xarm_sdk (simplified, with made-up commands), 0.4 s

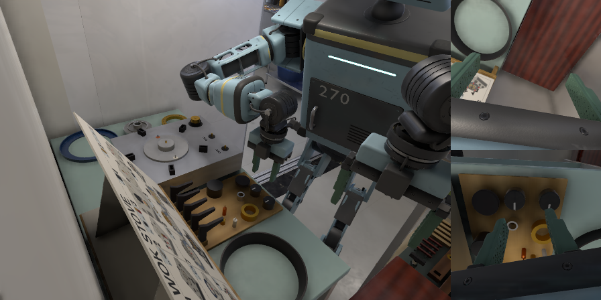R 357 -95 911, 0 -1 -100, -3 100 -1, 48. L 520 192 1099, 0 0 -100, 0 100 0, 110. Base. Camera 912 192 1426, -64 -50 -59, -66 75 8
right.set_servo_cartesian([356.9, -94.8, 911.0, -179.5, -0.2, -178.3])
right.set_gripper_position(369)
left.set_servo_cartesian([520.3, 192.0, 1099.4, 180.0, 0.1, 180.0])
left.set_gripper_position(850)
base.move(0.0, 0.0, 0.0)

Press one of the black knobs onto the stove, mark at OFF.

right.set_servo_cartesian([364.7, -56.1, 865.4, -179.7, -0.1, -178.1])
left.set_servo_cartesian([520.2, 192.2, 1098.3, 180.0, 0.0, 180.0])
